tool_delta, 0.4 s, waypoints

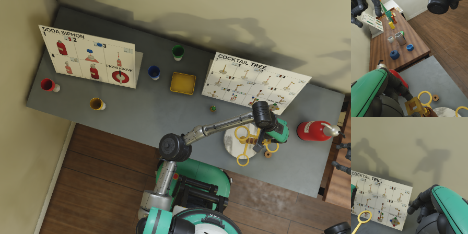R 547 912 -74, -47 87 14, 29 -1 96, 24, tips 15 19 124, 15 74 125, 6 44 74, -10 40 66, -21 39 59. L 356 1029 -23, -6 98 -20, -96 0 28, 11, tips 16 -29 124, 15 -64 125, 7 -45 62, -10 -43 56, -22 -42 51. Base. Camera 1414, 1 100 6, 100 -1 0

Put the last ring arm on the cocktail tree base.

R500500500500500500499t500500500i500500500m500500500r500500500l500500500 L504499528498499501489t502481494i503518494m500500501r500500500l500500500 B500500500
